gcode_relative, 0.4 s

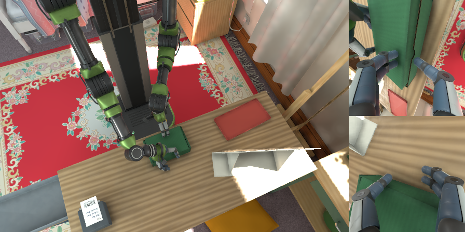R 649 -9 908, 39 44 -81, 31 -89 -33, 60, tips 0 -40 146, 12 38 147, -12 38 146. L 491 11 944, 52 -1 -85, -85 0 -52, 32, tips 0 23 145, 12 -26 146, -12 -26 147. Base. Camera 961 -149 2198, -38 18 -91, 40 92 1

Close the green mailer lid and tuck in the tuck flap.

T1 G91 G1 X-0.5 Y0.2 Z0.3 A0.0 B0.0 C0.0 S60.6
T2 G91 G1 X-2.6 Y0.2 Z-16.3 A0.1 B-1.1 C0.0 S36.2
T2 M100 (index) 0.0 -0.3 -1.0
T2 M100 (middle) 0.0 -1.2 -1.0
